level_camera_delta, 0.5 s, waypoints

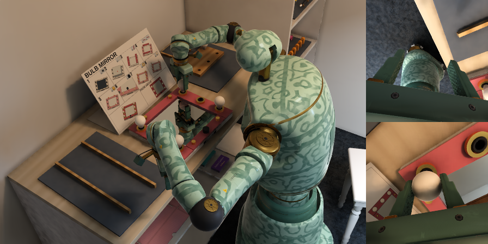R -63 1162 1502, 0 100 -1, 56 -1 -83, 42. L -115 1100 915, -1 100 1, -27 -1 96, 72. Base. Camera 2029, -4 68 73, 100 5 0

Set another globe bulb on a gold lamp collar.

R501502502500470499515 L500500500 B500500500
